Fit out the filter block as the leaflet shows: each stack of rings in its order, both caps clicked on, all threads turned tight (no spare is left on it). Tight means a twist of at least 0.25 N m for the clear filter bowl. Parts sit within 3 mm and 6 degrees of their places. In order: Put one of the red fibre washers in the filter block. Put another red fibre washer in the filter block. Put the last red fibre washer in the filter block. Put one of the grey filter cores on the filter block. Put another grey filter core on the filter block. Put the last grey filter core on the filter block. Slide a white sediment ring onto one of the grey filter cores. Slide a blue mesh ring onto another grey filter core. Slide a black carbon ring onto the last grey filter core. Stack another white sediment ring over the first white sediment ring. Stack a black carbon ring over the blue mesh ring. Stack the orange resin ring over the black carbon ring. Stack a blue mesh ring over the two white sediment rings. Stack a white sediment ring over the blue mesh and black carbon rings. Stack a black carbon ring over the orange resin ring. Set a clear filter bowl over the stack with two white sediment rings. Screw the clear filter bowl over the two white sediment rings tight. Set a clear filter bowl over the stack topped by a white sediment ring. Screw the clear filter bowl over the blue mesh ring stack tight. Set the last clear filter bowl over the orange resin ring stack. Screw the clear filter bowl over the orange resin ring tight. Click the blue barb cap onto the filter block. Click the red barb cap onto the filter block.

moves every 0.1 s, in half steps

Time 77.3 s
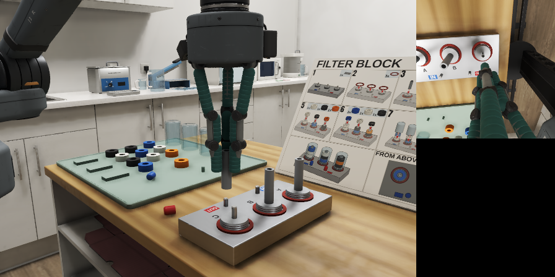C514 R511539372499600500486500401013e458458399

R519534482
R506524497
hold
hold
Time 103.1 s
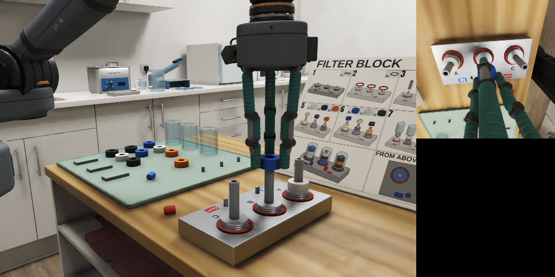C514 R527540385500600500486500401034e471464402

R500506500
R500508500
R500510500
R500510500
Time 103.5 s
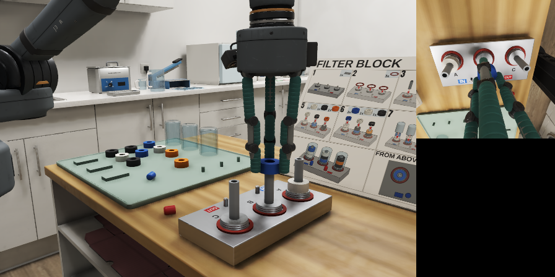C514 R527542385500600500486500401034e471465402

hold
R500502500
hold
hold
R500522500
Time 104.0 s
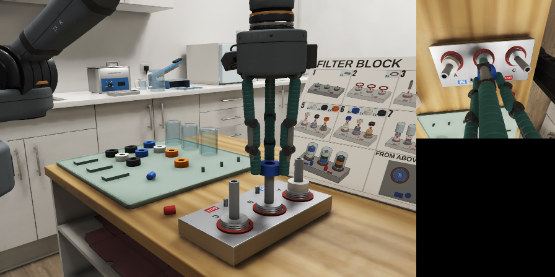C514 R527543385500600500486500401034e471465402

R500542500
R500550500
R500548500
R498536500
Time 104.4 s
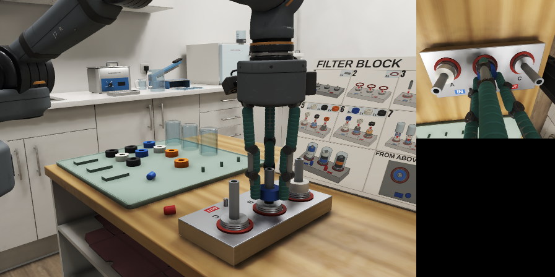C514 R527554385499600500486500401034e472469402

R498520500500500498515
R500506500
R500502500
hold
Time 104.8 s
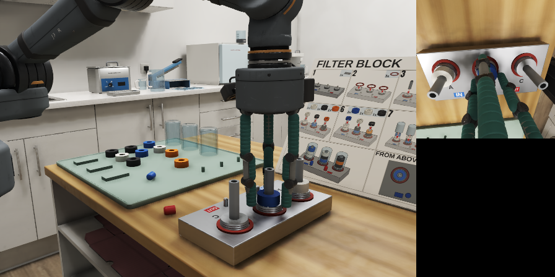C514 R527556385500600500486500401049e471470402

hold
hold
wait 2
R500472500
R498440502
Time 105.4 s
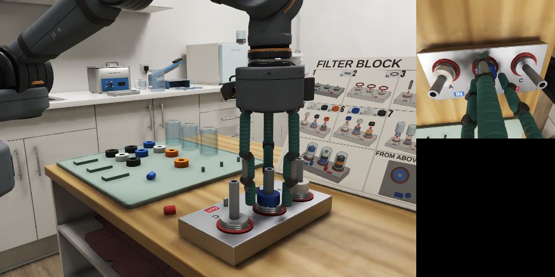C514 R527553385500600500486500401049e471469402

R489422511
R476424526
R456448550
R438478572
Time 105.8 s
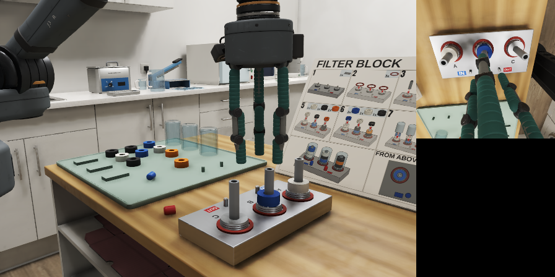C514 R522538390501600500486500401049e464460406

R429500580e430482552
R429510580
R428512578
R430510578
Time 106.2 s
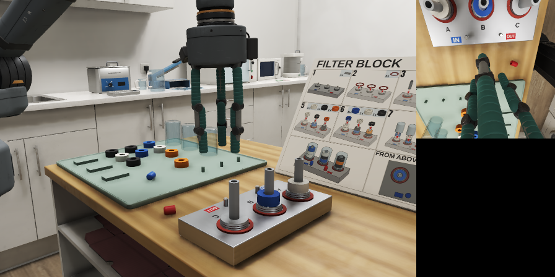C514 R506540408501600500486500401049e448455417

R428512578
R429512580
R430510578
R430510578500500502500
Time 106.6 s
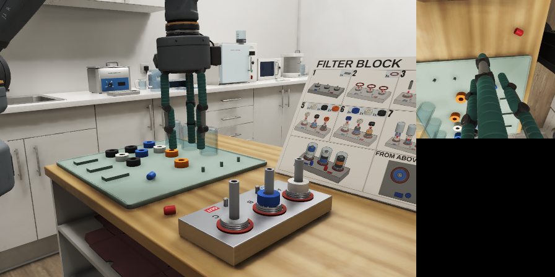C514 R491542425501600500486500401049e434451425

R429512580
R429512580
R431512580e448498527
R430512578e450502524
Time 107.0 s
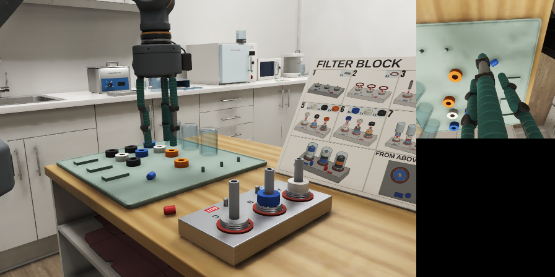C514 R475545443501600499486500401049e421449431

R428512578
R429510580
R432516576
R438522570
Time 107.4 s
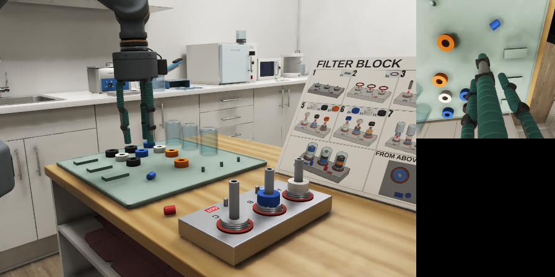C514 R460548460501600499486499401049e412449437

R454534550
R476542528
R491528511
R498510502
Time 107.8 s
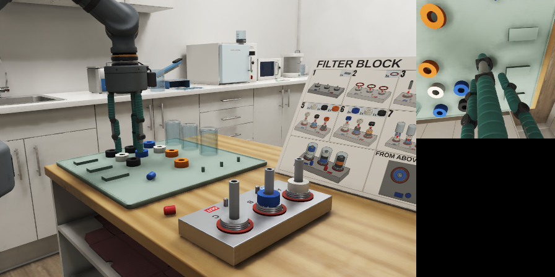C514 R453555467500600499486499401049e410451441

R500500500502500500500
hold
R502502500
R502518498
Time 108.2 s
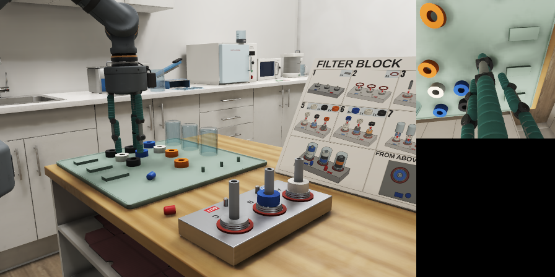C514 R453555467500600500486500401049e410451440

R502534498
R502532500
R500524500
R498520500
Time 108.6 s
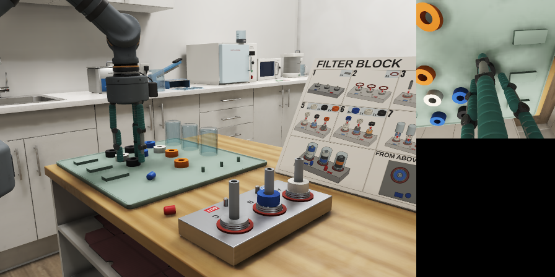C514 R453561467500600500486500401049e412454442

R500518500
R500510500
hold
hold
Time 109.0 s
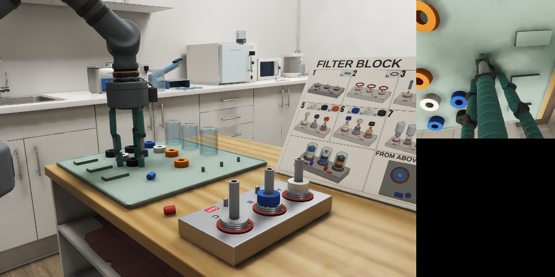C514 R453564467500600500486500401049e413455442

R500500500500500500481
hold
hold
hold
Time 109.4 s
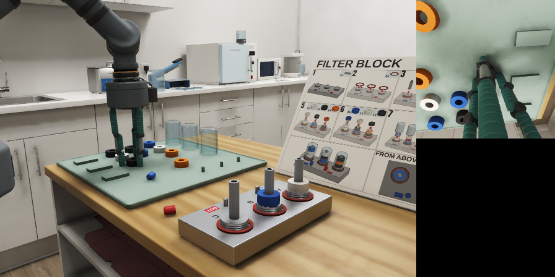C514 R453564467500600500486500401035e413455442

hold
hold
hold
R500498500500500500496
hold
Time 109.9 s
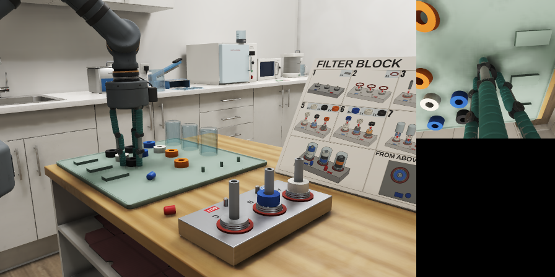C514 R453564467500600500486500401033e413455442

R500500500
hold
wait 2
R505476492
R514454479
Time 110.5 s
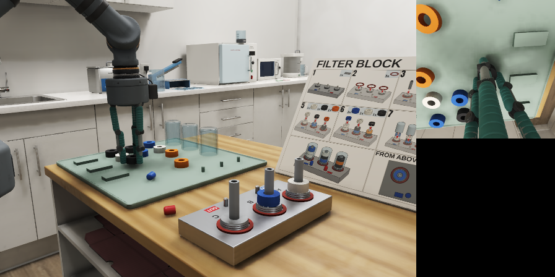C514 R454560466501600500486500401033e412454441

R528452451e501484470
R542464428
R551472417
R555476413
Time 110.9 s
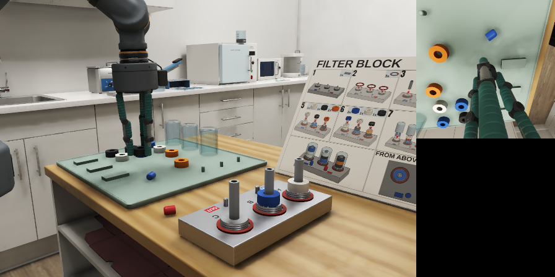C514 R465552448500600500486500401033e416449432

R553480413
R553480413
R553478413
R555478413
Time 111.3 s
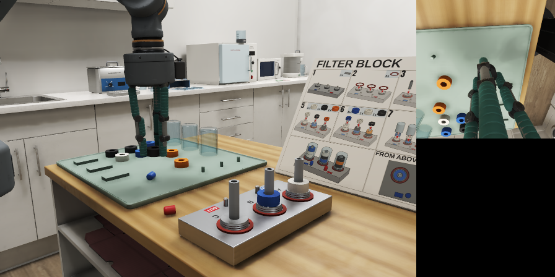C514 R477547429500600500486500401033e423448425

R553478413e537508469
R553478413
R553480413
R553480413
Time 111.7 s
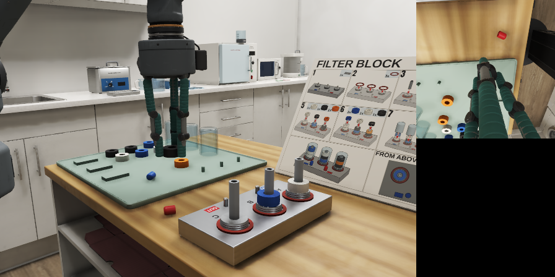C514 R487543412500600501486501401033e430450420

R553480413
R553478413
R553480415
R553480413
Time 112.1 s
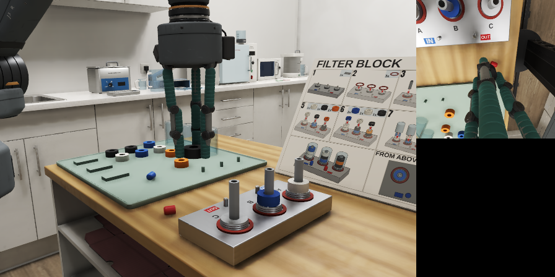C514 R498538394500600500486500401033e442452412

R553480413
R553480415e556522453
R549488420e552524453
R542502428498500498500e547524458
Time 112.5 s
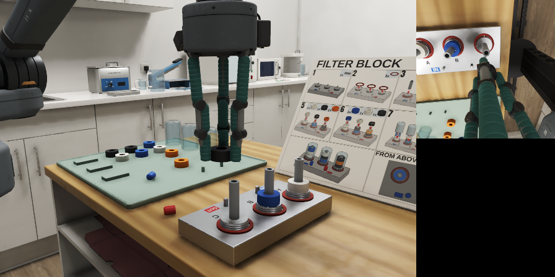C514 R509535375500600501486500401033e455456401

R528520455
R514530481
R504522496
hold
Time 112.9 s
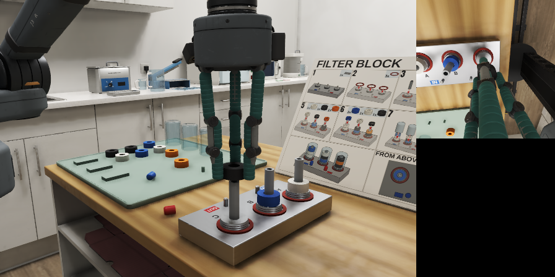C514 R512540371500600500486500401033e460460397

hold
hold
hold
R500504502
R500506502
